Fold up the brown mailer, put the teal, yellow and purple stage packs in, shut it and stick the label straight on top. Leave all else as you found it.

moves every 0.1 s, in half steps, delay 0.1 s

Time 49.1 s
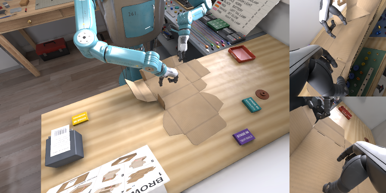C557 R526648368500600500597500523046t516505624i516589626m506544574e435586376 L549649421500600493502507600016t517475606i517431608m506456574e595606508

hold
Lt500501501
hold
hold
R500498502
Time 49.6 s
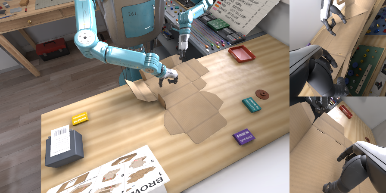C557 R526649368500600500597500523046t516505624i516589626m506544574e435586376 L549649422500600494502506600017t517476607i517431608m506456574e595606508

L498502500
hold
L500502500
hold
hold
R500510516500490500500
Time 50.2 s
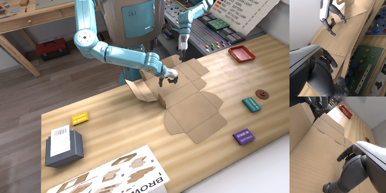C557 R526648368500600500597500523046t516505624i516589626m506544574e435586376 L549649422500600494502506600017t517476607i517431608m506456574e595606508

R502520528500482500500
R502522522500486500500 L500498500t501500499
R500520508 L498494502
R500516500 L496490506504504506500
R498520500t499500500 L492486508510506510500
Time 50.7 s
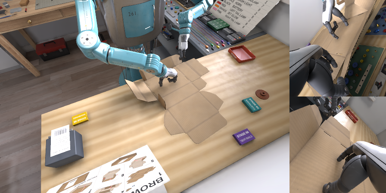C557 R526652372501600500595499532047t516504624i515588626m506544574e436588377 L549648423499600494502506600017t517476606i517431608m506456574e595605508

R498524500i499501500 L490484510512508512500
R496526500i499502500 L488486514514510514500t499500500
Ri499503500 L490494514512508512500
L494502508508506508500t499500501
Ri499504500 L498504504
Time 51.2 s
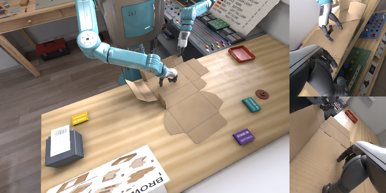C557 R526652372501600500595499532048t515503624i515587625m506544574e436589377 L546645427489599504509497600017t517476606i517431608m506456574e598602506

Rt499502501
Rt499503501i499505500 L500502498500500502500
hold
Rt499503500i500506499 L500500498
Rt500501500i500502500 L502502496500498498500
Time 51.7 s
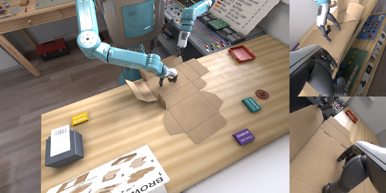C557 R526652373501600500595499532047t515503625i515587626m506544574e436589377 L545646427487599505510496599018t517476607i517430608m506456574e598601507

Rt500505500i500496500m500500499 L508514484492486486500
Rt500510500i500491500m500500497 L514524470482476474500
Rt500508500i500494500 L516526468478476480500
Rt500507500i500497500m500500497 L518526472480484492500
Rt500506500i500498500m500500497 L516524476488492498500
